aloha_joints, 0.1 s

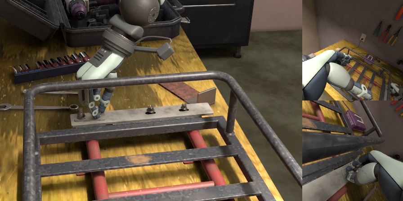R joints 122 -13 -23 74 -23 -9 17, 670 -194 986, 0 0 -100, 100 3 0, 0, tips 7 32 104, 18 48 105, 6 37 59, -8 34 53. L joints 158 49 66 103 57 -15 31, 516 160 1351, 33 -78 -53, -86 -48 17, 81, tips 13 10 103, 18 -89 104, 3 -89 105, -11 -90 102. Torso joints 756. Camera 1046 505 1470, -50 -71 -50, -83 56 2
[2.751, 0.852, 1.152, 1.792, 0.994, -0.270, 0.533, 1.00, 0.013, 0.010, 0.103, 0.018, -0.089, 0.104, 0.003, -0.089, 0.105, -0.011, -0.090, 0.102, 2.131, -0.224, -0.397, 1.297, -0.398, -0.162, 0.304, 0.00, 0.007, 0.032, 0.104, 0.018, 0.048, 0.105, 0.006, 0.037, 0.059, -0.008, 0.034, 0.053, 0.756]

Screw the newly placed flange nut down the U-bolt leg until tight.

[2.750, 0.850, 1.153, 1.792, 0.994, -0.270, 0.534, 1.00, 0.013, 0.010, 0.103, 0.018, -0.089, 0.104, 0.003, -0.089, 0.105, -0.011, -0.090, 0.102, 2.130, -0.222, -0.398, 1.298, -0.397, -0.161, 0.303, 0.00, 0.009, 0.031, 0.104, 0.018, 0.050, 0.105, 0.006, 0.037, 0.059, -0.008, 0.034, 0.052, 0.756]
